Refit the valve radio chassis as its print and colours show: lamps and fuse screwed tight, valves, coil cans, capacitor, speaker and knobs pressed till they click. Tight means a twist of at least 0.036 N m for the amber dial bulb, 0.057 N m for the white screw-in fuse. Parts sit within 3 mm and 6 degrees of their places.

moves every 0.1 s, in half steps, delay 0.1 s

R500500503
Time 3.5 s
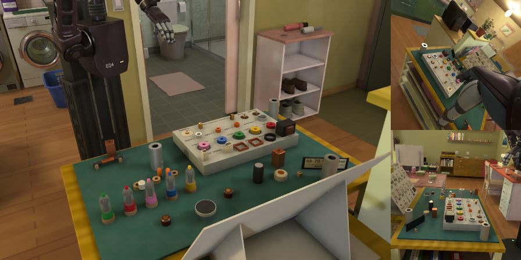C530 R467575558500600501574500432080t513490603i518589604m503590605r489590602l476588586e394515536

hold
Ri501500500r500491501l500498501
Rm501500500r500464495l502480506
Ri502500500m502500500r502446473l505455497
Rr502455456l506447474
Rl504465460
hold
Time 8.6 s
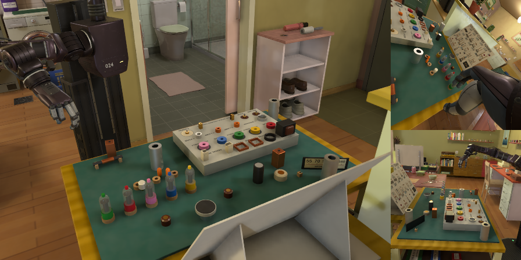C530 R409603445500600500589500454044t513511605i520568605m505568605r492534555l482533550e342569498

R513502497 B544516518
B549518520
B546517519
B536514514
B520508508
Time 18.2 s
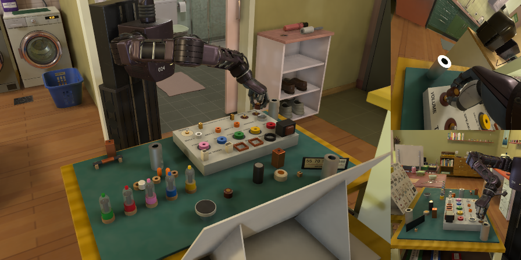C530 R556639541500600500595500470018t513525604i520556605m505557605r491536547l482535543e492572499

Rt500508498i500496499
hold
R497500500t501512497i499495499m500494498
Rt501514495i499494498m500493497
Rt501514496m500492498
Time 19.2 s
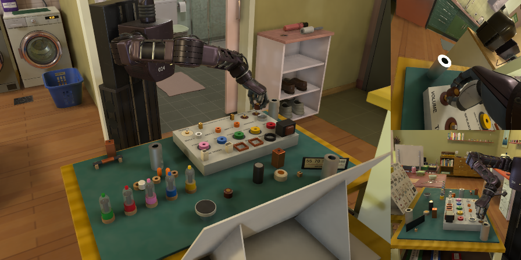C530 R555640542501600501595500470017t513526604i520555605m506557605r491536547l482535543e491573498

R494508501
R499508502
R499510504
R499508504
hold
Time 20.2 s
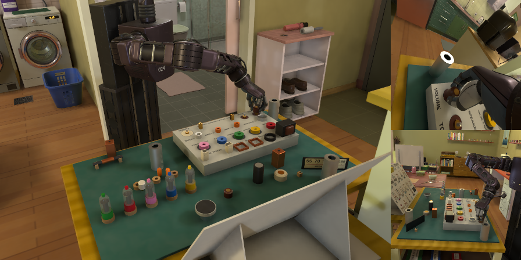C530 R554643541501600502595499469018t513525604i520556605m506557606r491536547l482535543e491575498

R499500502t500496500i500504500m500504500
R499486502
R500476500497500500500
R502472501496500502500t500497500i500500501m500500499r500500501l500499502
R502476501i500500501r500498505l500498504
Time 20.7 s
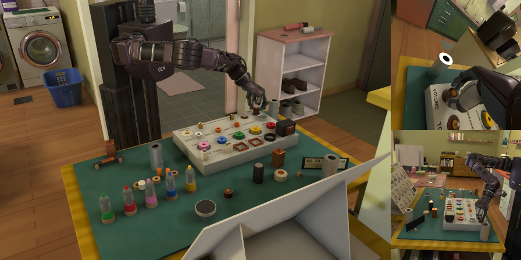C530 R554640541501600501595500470026t513521604i520560605m506561605r491536547l482535543e491573498

R502482501m500499500r500499504l500499504
Rt500498500i500500499l500500502
Ri500500499r501498503l501500501
Rr501498503l501500501
Rt500505500i500494500m500494500r500499504l501499503
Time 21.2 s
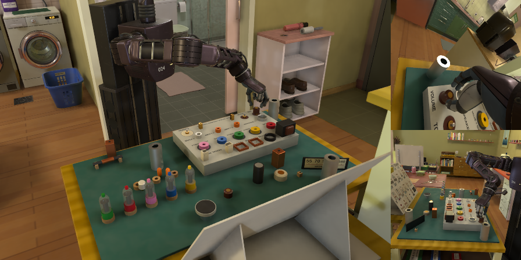C530 R554638541500600500595500470028t512519604i520560605m506560605r492533553l482533547e491572498

R499502502t500511501i500489501m500489500
hold
Rt501511498i499495499m499494498r500501500
R500500503t500504500i500497500m500497500
R500502503t500501500i500499500m500499500
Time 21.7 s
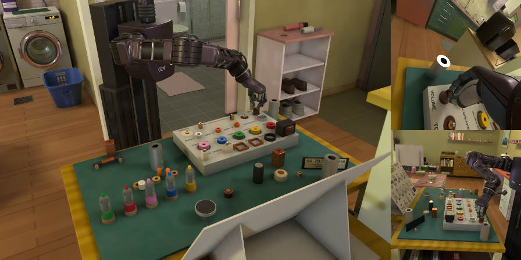C530 R554638541500600500595500470005t513531604i519549605m505549604r492534555l482533550e491572498

Re502492504
hold
R499502502r500500501
R499510502
R500518500
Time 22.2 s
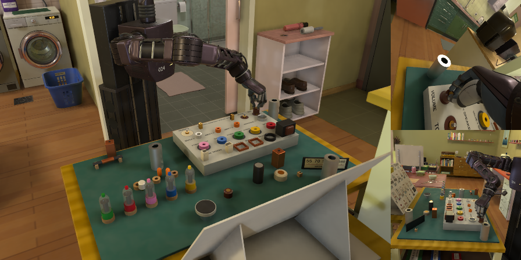C530 R555639541501600500595499470005t513530605i520549606m505548605r492534556l482533550e491572498

R499524502499500502500
R499532502
R499532502m500501502
Ri500500499
Ri500500499
R497530500m500502503
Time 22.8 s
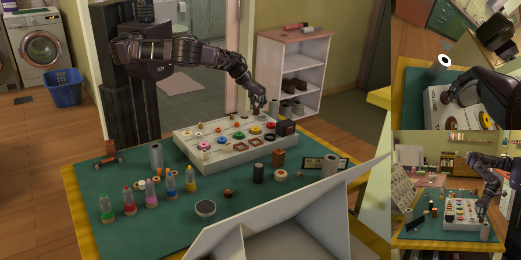C530 R555640541501600499595498470005t512530604i520549605m505548604r492534556l482533550e492573499

R497528500t501493500i500507500m500509503
R497514500t501479500i500519500m500524503
R498496499t501471499i500521500m500530502
R496472489t501474498m500534501
R492456475t500491499i500507500m500518499
R479462444t499502500m500499499e456472459
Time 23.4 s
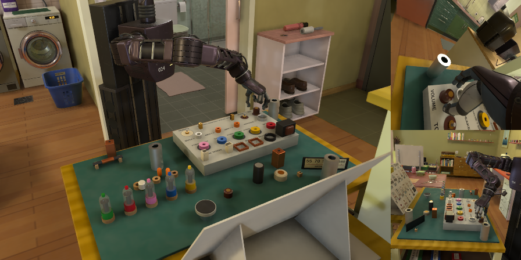C530 R554637539500600500595500470057t514503603i520569605m505578605r492534556l482533550e489570496

R466484412m500491500e436484440
R460496395e424492435
R459500392e420496440
R463500394
R463498394
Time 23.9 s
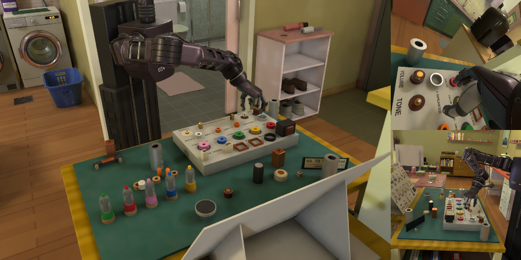C530 R545633515500600500595500470050t512508604i520571605m505572605r492534556l482533550e470567481

R463500397
R463500394e426502468
R461500393e426500473
R463498394e430502479
R463498394e434508482
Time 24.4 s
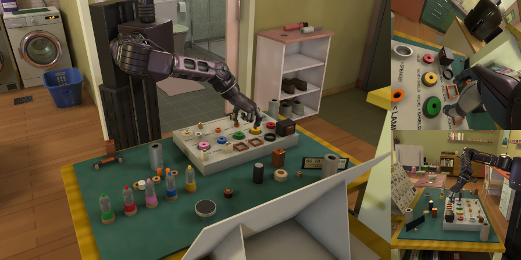C530 R536634488500600500595500470050t512508604i520571605m505571605r492534556l482533550e451569473

R463498394e443506487
R461498393e451504491
R463498394
R463500394
R463502397
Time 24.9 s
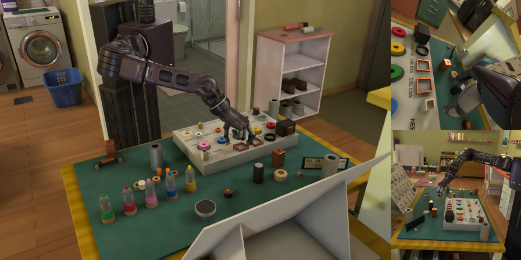C530 R526633459500600500595500469050t512508604i520571605m505571605r492534556l482533550e439571470

R464508398
R465520404
R473544426
R482562446
R490564471
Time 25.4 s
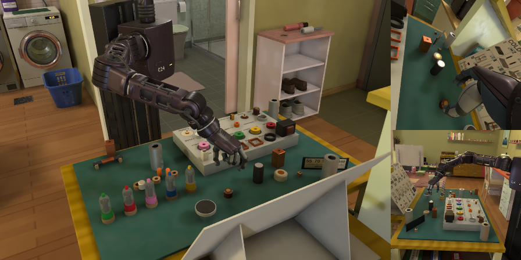C530 R518640436500600500595500470050t512508604i520571605m505571605r492534556l482533550e438580469

R495554488e512524502
R498532499
hold
hold
hold
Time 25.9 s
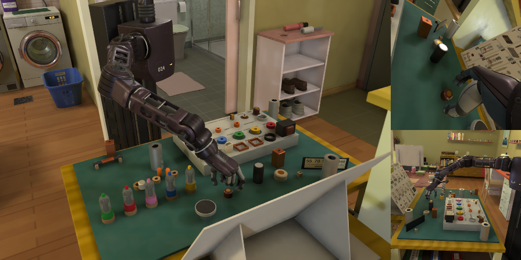C530 R517650432500600500595500470050t512508604i520571605m505571605r492534556l482533550e440584470

hold
hold
R499496504
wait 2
R500498503
hold
R502502504t500506500i500495500m500495500
R506514502
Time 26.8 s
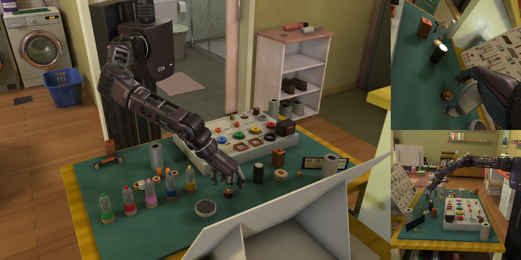C530 R517649433500600500595500470050t512508604i520571605m505571605r492534556l482533550e440583470

R507526501i500495500
R506530499t500504500i500496500m500496500
R503530503t501510499i499495500m500496500r500500499
R500518503t500501500i500498500m500497500
Rt501512498i499493499m500494499
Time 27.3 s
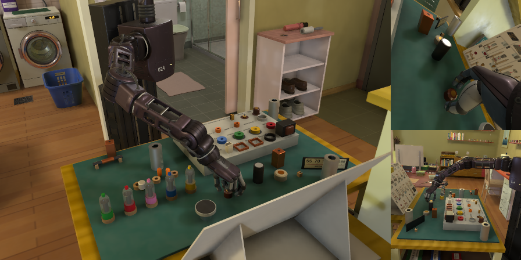C530 R518656432500600500595500470033t513518604i520563605m505564605r492534555l482533550e443588470

Rt500496501i500501500m500500501
hold
hold
Rt499504500i501496500m500495500
Rt500505500i500496500
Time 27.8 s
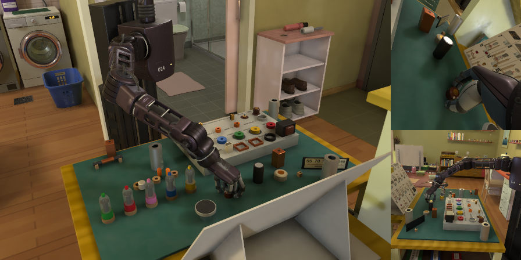C530 R518656432500600500595500470035t513515605i519563605m505563606r492534555l482533550e443588470

Rt500506500i500495500m500494500
Rt500505500i500495500m500495500
Rt500504499i500498500m500498499
Rt501518495i499491498m500491497r500500499l500501499
R500494503t503528488i498487495m500486493r500500497l500500498
